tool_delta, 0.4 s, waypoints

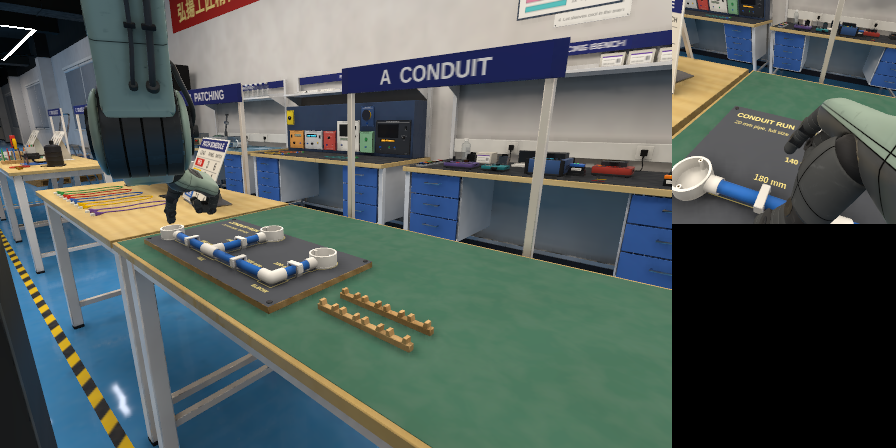R -371 225 924, -32 87 38, 72 -4 69, 55, tips 20 5 149, 19 106 150, 8 53 88, -14 49 79. Camera 337, 0 27 96, 100 1 0

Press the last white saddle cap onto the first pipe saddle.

R479489426500500500506t500496500i500505500m500500501r500500500
